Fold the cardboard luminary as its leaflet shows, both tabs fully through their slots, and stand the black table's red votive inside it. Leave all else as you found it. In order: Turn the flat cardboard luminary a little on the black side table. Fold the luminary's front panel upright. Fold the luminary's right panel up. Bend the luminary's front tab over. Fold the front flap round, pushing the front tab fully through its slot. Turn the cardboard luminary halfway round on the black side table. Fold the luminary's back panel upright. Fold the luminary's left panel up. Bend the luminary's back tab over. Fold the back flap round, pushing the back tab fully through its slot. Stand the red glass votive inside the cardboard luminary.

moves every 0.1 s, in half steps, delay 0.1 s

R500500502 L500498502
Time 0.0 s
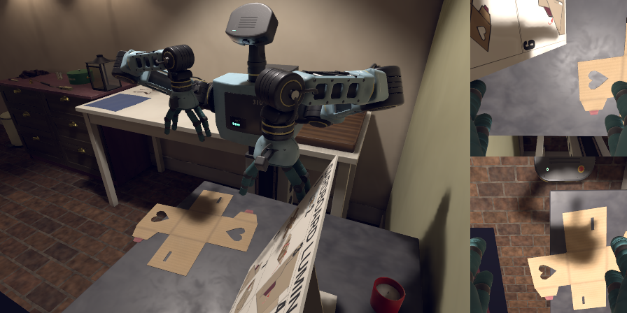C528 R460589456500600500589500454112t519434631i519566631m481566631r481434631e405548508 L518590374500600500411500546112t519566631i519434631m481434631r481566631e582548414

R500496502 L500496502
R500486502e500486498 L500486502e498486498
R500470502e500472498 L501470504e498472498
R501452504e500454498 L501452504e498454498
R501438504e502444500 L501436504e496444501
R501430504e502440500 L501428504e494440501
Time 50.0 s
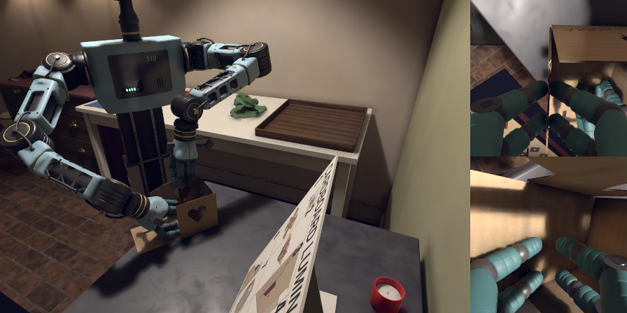C528 R456638406553574541559433546012t519486631i519515631m481514631r481486631e362577420 L456617428484598487550497413000t518508631i519492631m481491632r481507632e515543490

Rt500492502 Lt500488494i500519489m500522488r500480489
Rr500493502 Lt500482490i500526483m500528482r500473482
Lm500527483
Lt500484491
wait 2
R498504502
R498496502 L500502500
R498486502t500492501r500493501 L500504502
R494474499 L500508502
R485466497 L500510502
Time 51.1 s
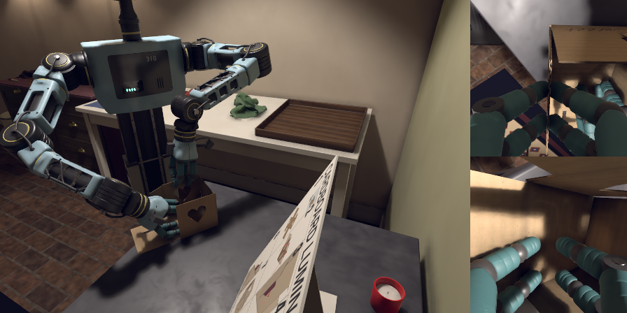C528 R456637406553574541559433546014t519484632i519515631m481514631r481484632e362577419 L456617428483598487550497413000t518506630i519494630m481494630r481505630e515543490

R468472494502502498500t500501500r500502500
R446484494505506493500t500506499r500505499e445492498 L500510502
R419500493508512488500t500507499r500506499
R397506491512516486500
R382510490513518483500
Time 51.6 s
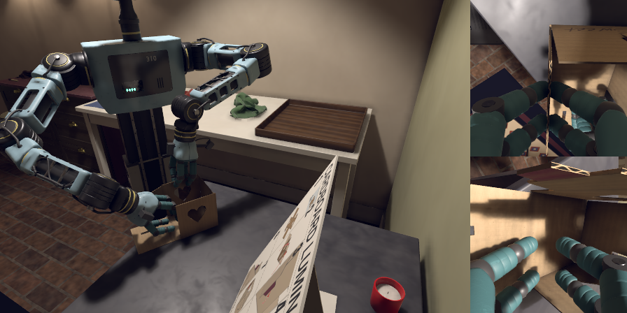C528 R449633405556572540558431543015t519484632i519515631m481514631r481484632e353575419 L456617428483598487550497413000t518506629i519494630m481494630r481505630e515543490

R376512489513518481500
R378512489514512479500
R386512487514508477500
R402510488514504479500 L500510502
R421510491511502482500
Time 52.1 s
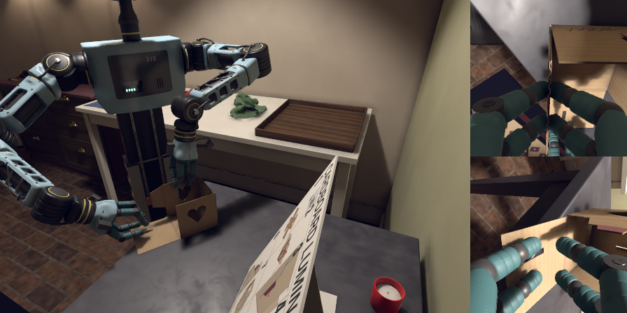C528 R427635403569561540553421531013t519486631i519515631m481514631r481486631e333576426 L456617428483598487550497413000t518506629i519494630m481494630r481505630e515543490

R450506493
R473504497
hold
hold
Lt500485492
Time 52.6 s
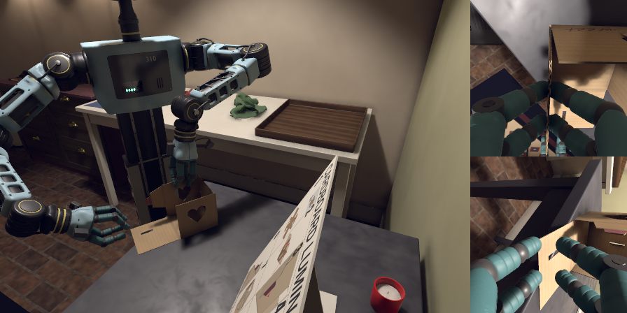C528 R417636401574553542546415527013t519486631i519515631m481514631r481486631e328576429 L456617428483598487550497413000t518506629i519494630m481494630r481505630e515543490

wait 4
R500500500
hold
hold
hold
R498508502503500495500
R494516503506500489500e508510500
R491530506511502482500
R489538506512502477500
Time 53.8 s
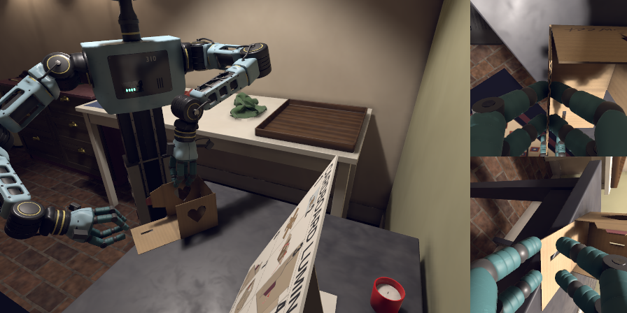C528 R416637401574552542545414526013t519486631i519515631m481514631r481486631e328577429 L456617428483598487550497413000t518506630i519494630m481494630r481505630e515543490

R492550510515502473500
R498558511517502472500
R507560515516502475500
R515552515512502479500e560558517
R519534517508502486500e542540517 Le495498495
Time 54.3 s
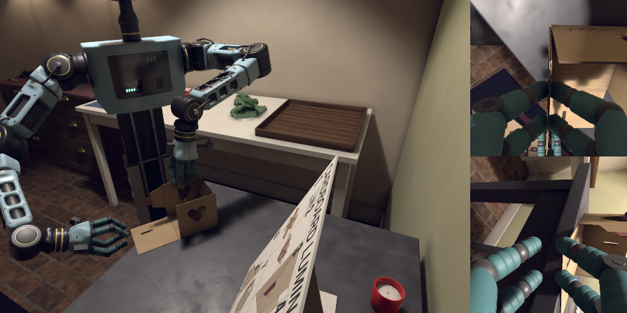C528 R415646403582534546530406516013t519486631i519515631m481514631r481486631e335585431 L456617428483598487550497413000t518506630i519494630m481494630r481505630e515543490

R519510515501502494500
R512484510495500507500 L500510502502500500500
R507462505488500521500
R505442503482500532500 Lt500486493
R509430504479500539500
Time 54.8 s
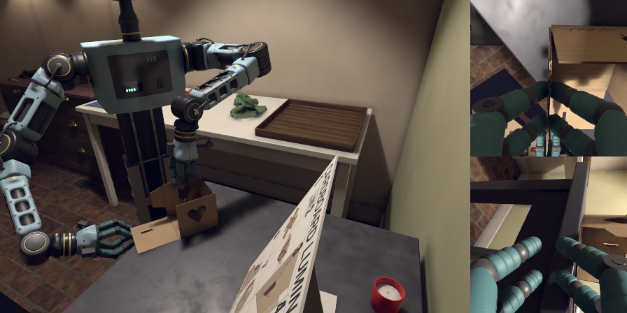C528 R418648405583532546528405515013t519486631i519515631m481514631r481486631e337589433 L456617428483598487550497413000t518506630i519494630m481494630r481505630e515543490

R516422509476500543500
R521420514476500545500
R530428519474500546500
R535440522476498543500
R536460520476486535500
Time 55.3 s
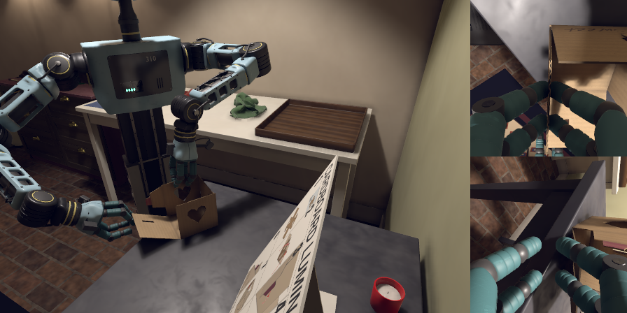C528 R420635406570560539553420529013t519486631i519515631m481514631r481486631e326575430 L456617428483598487550497413000t518506630i519495630m481494630r481505630e515543490

R535476514481474528500
R534486510484464523500e560496464
R534492508485458519500
R539494511490456514500
R542496517493460507500
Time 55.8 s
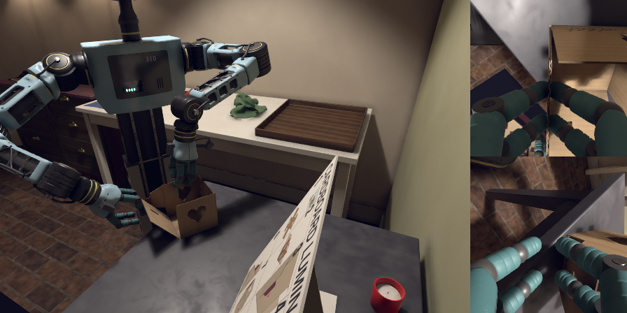C528 R426630409550577539561436547013t519486631i519515631m481514631r481486631e333572424 L456617428483598487550497413000t518506630i519495630m481494630r481505630e515543490

R538498515499480504500m500501500
R529498511498500502500
R520500500498498500500
R515500491500484500500
R515500483500480500500m500499500
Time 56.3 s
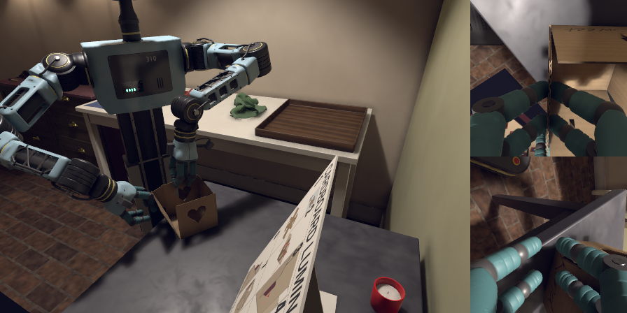C528 R433629411542580543556440557013t519486631i519515631m481515631r481486631e342573421 L456617428483598487550497413000t518506630i519495630m481494630r481505630e515542490

R514500479500486500500
R515500481500504500500
R512500486500520500500
R510500490500530500500i500499500
R507500495500532500500
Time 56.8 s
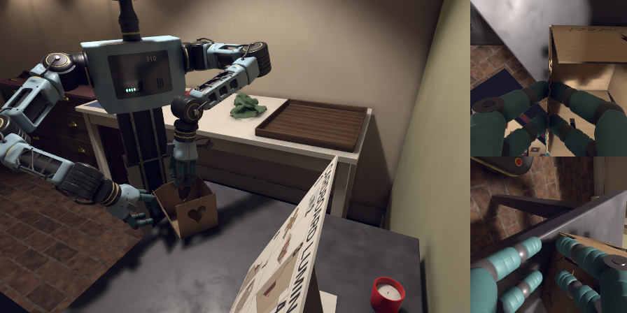C528 R435629408540580545553440560013t519486631i519514631m481514631r481486631e347574419 L456617428483598487550497413000t518506630i519495630m481494630r481505630e515542490

R506498497500532500500
R506498501500530500500
R505500503500528500500
R503500506500528500500e474492505
R501500508500528500500i500502500
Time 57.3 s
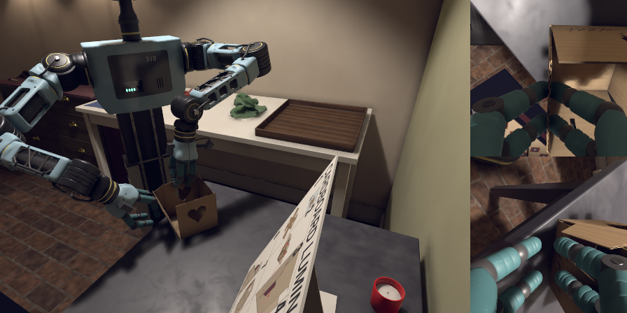C528 R437629406548580536564440548011t519486631i519513631m481514631r481486631e343574421 L456617428483598487550497413000t518506630i519495630m481494630r481505630e515542490

R501500508500528500500
R506498509500520500500
R508500511
Ri500502501
hold
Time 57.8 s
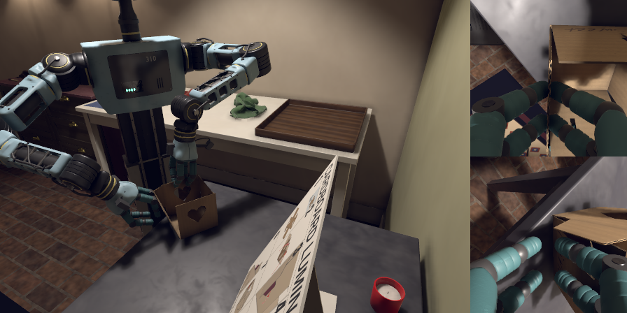C528 R437629407553580528571440537012t519486631i519514631m481514631r481486631e339572421 L456617428483598487550497413000t518506630i519495630m481494630r481505630e515543490

R502500500500492500500
R497500496500484500500
R494498491500476500500
R494498491500472500500
R494500491500470500500i500499500
